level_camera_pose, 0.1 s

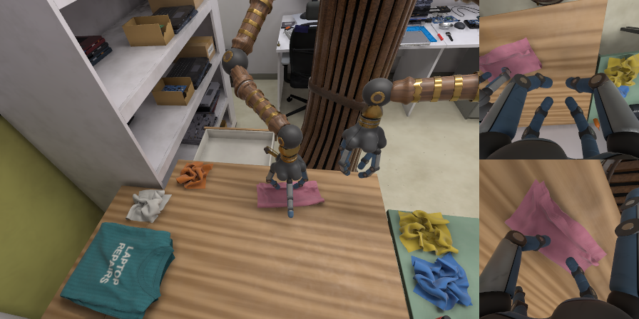R 103 848 590, 0 100 0, 100 0 -3, 52, tips 0 -37 178, 143 0 160, 0 35 178, -142 0 161. L 335 712 554, -6 98 -19, 89 14 44, 44, tips 0 32 179, 32 0 179, 0 -32 179, -32 0 179. Base. Camera 1699, -8 74 66, 99 11 0
R526712398500600500600500497052t500500500i500500500m500500500r500500500 L584678388494598481589514544044t500500500i500500500m500500500r500500500 B500500500

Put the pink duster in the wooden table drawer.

R526713398500600500600500498052t500500501i503500497m500501501r496500496 L584678388494598481589514544045t500501500m501501501
